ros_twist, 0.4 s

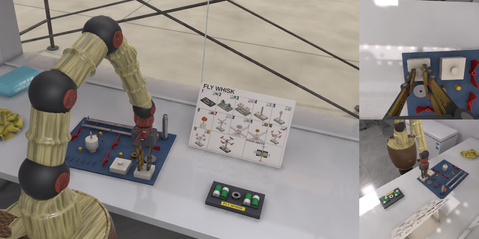R 539 -42 51, 0 0 -100, -12 99 0, 20. Base. Camera -560 -587 1094, 78 29 -55, 37 -93 4

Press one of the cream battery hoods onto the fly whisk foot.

twist: {linear: {x: 0.000, y: -0.009, z: 0.010}, angular: {x: 0.00, y: 0.00, z: 0.00}}
gripper: {position: 0.010}
cmd_vel: {linear: {x: 0.000, y: 0.000}, angular: {z: 0.000}}
